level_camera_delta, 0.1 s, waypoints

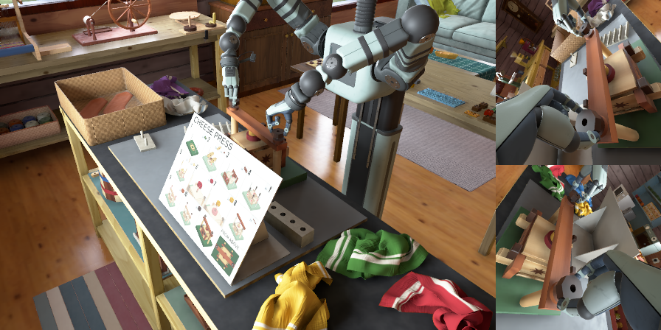R -51 596 1315, 0 100 0, 3 0 -100, 21, tips 12 13 104, 13 56 105, 5 38 53, -9 36 47. L 87 594 1091, -2 100 -1, 90 1 -44, 21, tips 14 -15 105, 13 -58 105, 5 -38 53, -8 -36 47. Base. Camera 1633, 0 55 84, 100 0 0

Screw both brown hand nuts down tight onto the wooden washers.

R496502499499580500485t503525494i503480493m500500500r500500500 L500502500499581500485t501477494i503522492m500500500r500500500 B500500500
